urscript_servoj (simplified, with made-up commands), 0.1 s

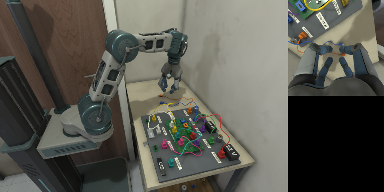R joints 44 -60 25 80 -32 74 -57, 554 75 130, -6 13 -99, -24 96 14, 36, tips 0 -28 158, 27 0 157, 0 27 158, -28 0 158. Torso joints 541. Base. Camera 295 -598 562, 14 82 -56, 98 -20 -5
servoj([0.7687, -1.0558, 0.4406, 1.3889, -0.5555, 1.2961, -0.9957])
rq_move(198)
set_thumb([0.000, -0.028, 0.158])
set_index([0.027, 0.000, 0.157])
set_middle([0.000, 0.027, 0.158])
set_ring([-0.028, 0.000, 0.158])
set_torso([0.541])
set_base([0.000, 0.000, 0.0000])

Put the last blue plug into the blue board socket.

servoj([0.7215, -0.9555, 0.5360, 1.3426, -0.8238, 1.2795, -1.1988])
set_base([0.000, 0.000, -0.0001])
